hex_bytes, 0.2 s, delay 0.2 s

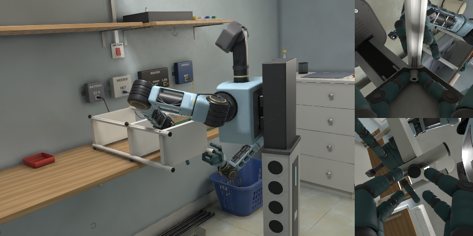R 108 535 1542, -49 -75 -44, 87 -35 -36, 26, tips 19 -21 131, 19 21 131, -19 20 131, -19 -21 131. L 66 512 1518, 75 63 20, 48 -73 49, 112, tips 19 92 115, 19 -92 115, -19 -12 132, -19 13 133. Base. Camera 1346, -2 23 97, 100 8 0

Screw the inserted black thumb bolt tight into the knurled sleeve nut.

81685D7F6795806296C42800800800800800800800800800800800800800800800800800800000800800800800800800800800800800800800800800800
